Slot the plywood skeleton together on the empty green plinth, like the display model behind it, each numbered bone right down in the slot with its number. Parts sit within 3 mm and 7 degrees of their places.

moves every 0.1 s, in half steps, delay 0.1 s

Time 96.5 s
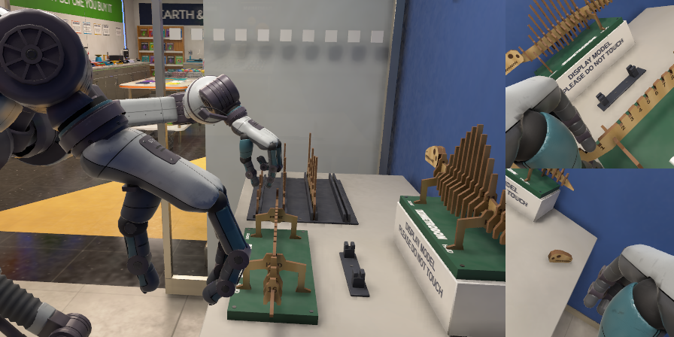C516 R481561351500600499600500493050t522523653i530593655m506594654e355549319 L507583514507600496406508532004t521460653i524424655m509446593e438554631

L498514595501462503500e452500540
L498520595503462503500e454502536
L496524594504464502500e452502536
L496532594503468499500e448508534
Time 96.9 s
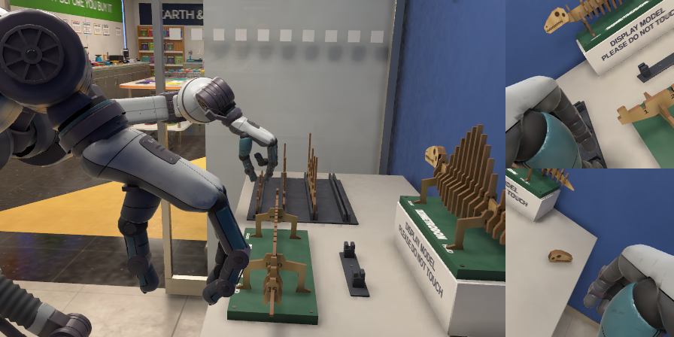C516 R481561351500600499600500493050t522523653i530593655m506594654e355549319 L506587535506600498400506504004t521460653i524424655m509446593e427554641

L496544579502476501500e452510529
L499550556502486501500
L501546529
L500542511
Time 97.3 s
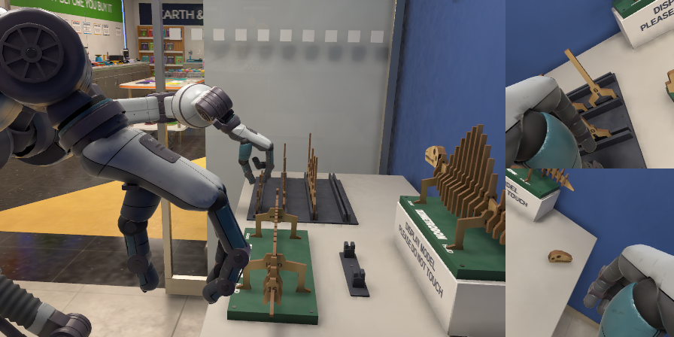C516 R481560351500600499600500493050t522523653i530593655m506594654e355549319 L505595552506600500401506486004t521460653i524424655m509446593e416556648

L500532500
L499528497
L500516500
L500508500
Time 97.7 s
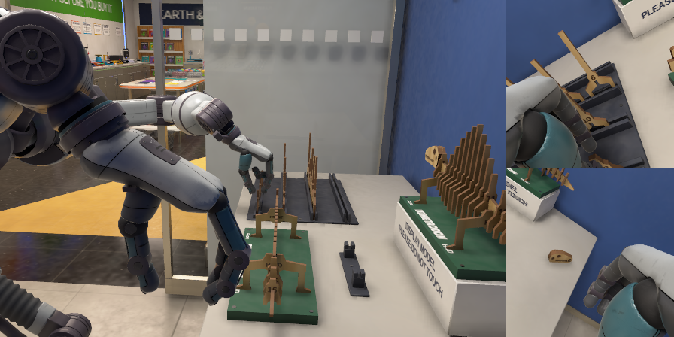C516 R481561351500600499600500493050t522523653i530593655m506594654e355549319 L505602554506600500401506486004t521460653i524424655m509446593e415559648

hold
hold
hold
Lt500497500i500504500
Lt500495500i500506500
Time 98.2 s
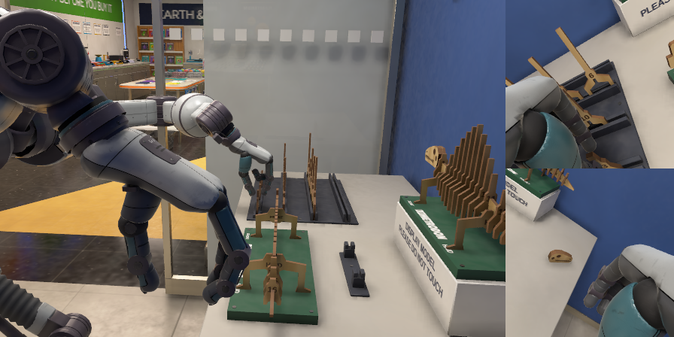C516 R481561351500600499600500493050t522523653i530593655m506594654e355549319 L505604554506600501401506486004t521460653i524424655m509446593e415559648

Li500506500
Lt500496500i501506500
Lt500496500i501506500
Lt500498500i501504500
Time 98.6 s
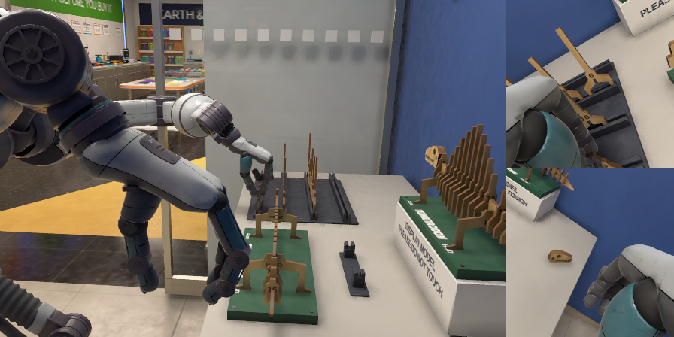C516 R481561351500600499600500493050t522523653i530593655m506594654e355549319 L505604554506600501401506486000t521455653i524431656m509446593e415559648

L498502499t501497499i501505498
Lt501494498i501508497m500500496
L500502500t501492497i501508496
Lt501490497i501509497m500500496
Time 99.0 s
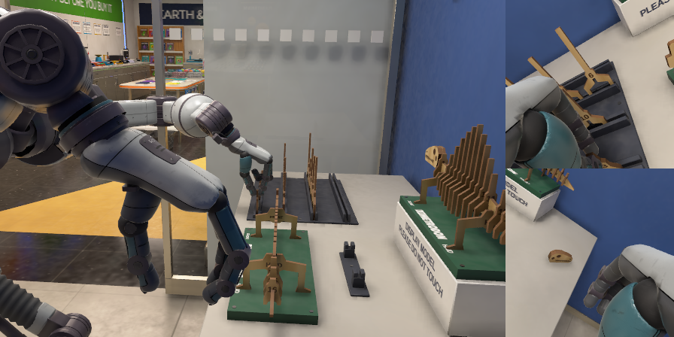C516 R481561351500600499600500493050t522523653i530593655m506594654e355549319 L505604553506600501401506486000t521455653i525433655m509446592e415559648

Lm500500496
L500496500t501492498m500500496
L500492500m500500496
L500486500m500500496
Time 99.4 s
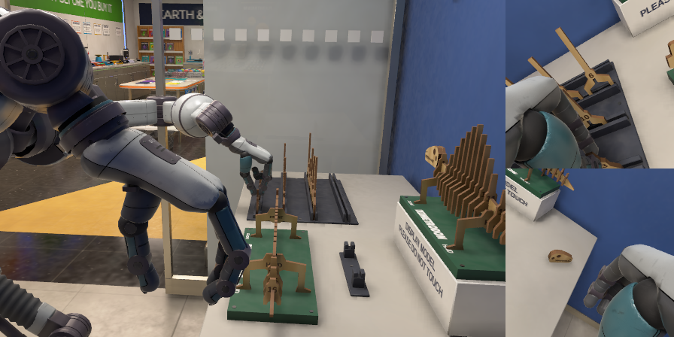C516 R481561351500600499600500493050t522523653i530593655m506594654e355549319 L505603553506600501401506486000t521454653i525433655m509445585e415559648

L500478500
L500470500m500500496
L502458496
L501442492500504500500e511478494
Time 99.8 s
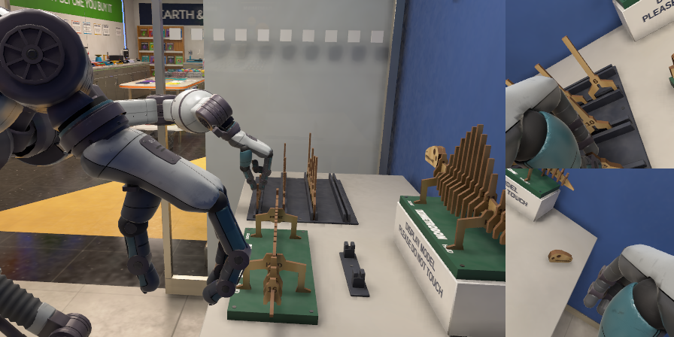C516 R481561351500600499600500493050t522523653i530593655m506594654e355549319 L505599554506600501401506486000t521454653i525433655m509445582e415558648

L501426478500512500500m500499498e517472490
L502416460500522500500e523472488
L504420441499530502500e536474478
L504432425499534502500e545478472
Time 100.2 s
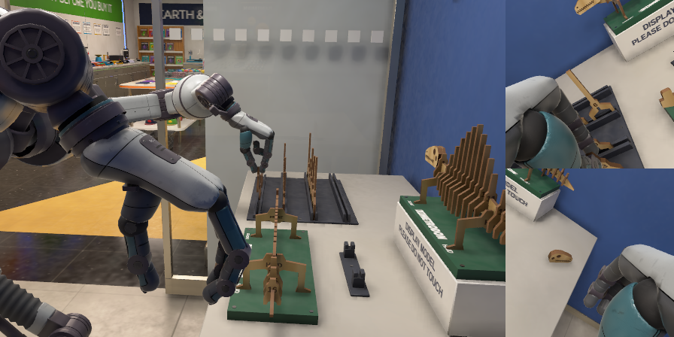C516 R481560351500600499600500493050t522523653i530593655m506594654e355549319 L506582547507600500400507498000t521454653i525433655m509444579e419553646

L503448414500536500500e554486462
L506456407498538499500e555488459
L506468402498538499500e557492455
L505474399498538499500e560494448
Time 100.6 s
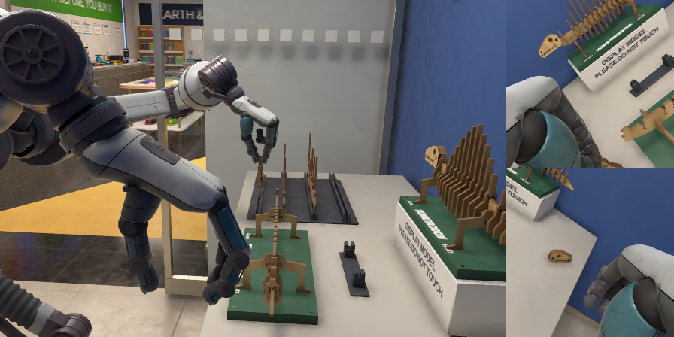C516 R481561351500600499600500493050t522523653i530593655m506594654e355549319 L506572531506600498403506522000t521454653i525433655m509444579e430549639

L504480395498538499500e558492447
L506486396498536499500
L506492396498536499500
L506496396498538499500
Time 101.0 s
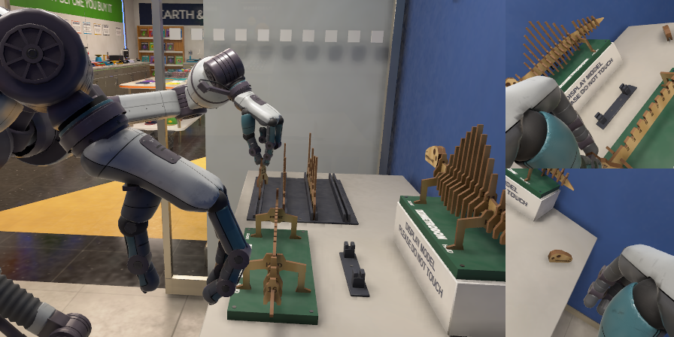C516 R481561351500600499600500493050t522523653i530593655m506594654e355549319 L507567508506600497412507548000t521454653i525433655m509444579e443547627

L506498396498538499500e552502435
L504500395497538501500
L504500395498538499500
L506500396498538499500
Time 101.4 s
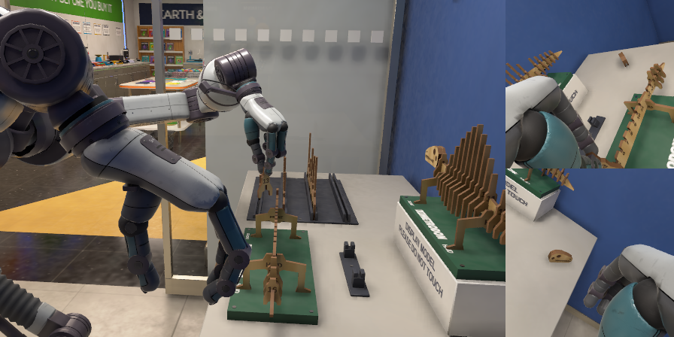C516 R481561351500600499600500493050t522523653i530593655m506594654e355549319 L508566483504600495432507573000t521454653i525433655m509444579e455548612

L506500396498536499500e545506422
L504500395498536499500e542504418
Re498494499 L504500395498538499500e540506413
L506502396498538499500
